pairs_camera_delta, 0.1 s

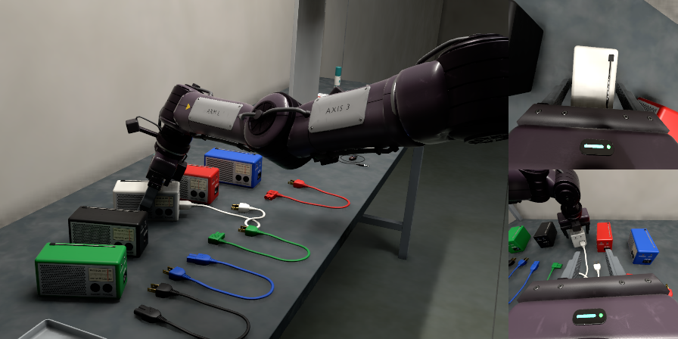R 52 -36 1206, -94 22 28, 20 -33 92, 46. L -226 69 1216, -45 85 28, -6 -34 94, 90. Camera 1319, 5 -94 -34

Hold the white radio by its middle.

R: position x=+0 y=+0 z=+0 | L: position x=+0 y=+0 z=+0 rotation rx=+0.0 ry=-0.1 rz=+0.0 grip=-40
